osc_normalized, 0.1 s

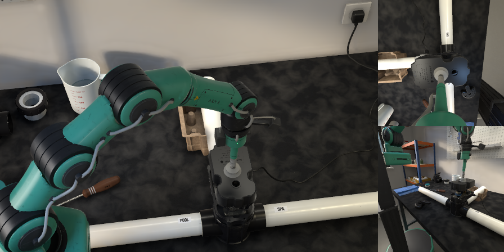R 290 -450 224, 0 0 -100, -100 -1 0, 0. Camera -563 -249 1542, 61 -7 -79, -13 -99 -1

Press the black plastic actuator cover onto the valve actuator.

[0.001, 0.001, -0.015, -0.001, 0.002, -0.007, 1.00]
